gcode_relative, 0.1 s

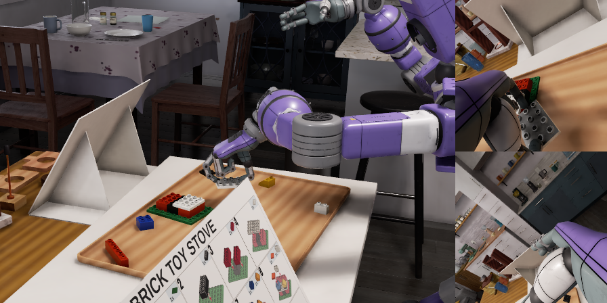R 496 -248 417, 28 94 -21, 94 -31 -12, 96, tips 15 -12 123, 21 106 124, 4 106 125, -13 107 122. L 588 111 68, -1 0 -100, -96 -28 1, 33, tips 15 -14 110, 15 -80 111, 6 -45 63, -10 -43 56. Base. Camera 190 1570 680, 25 -91 -33, -96 -28 3

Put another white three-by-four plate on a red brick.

T2 G91 G1 X9.8 Y5.3 Z0.7 A-0.1 B0.1 C4.0 S18.1
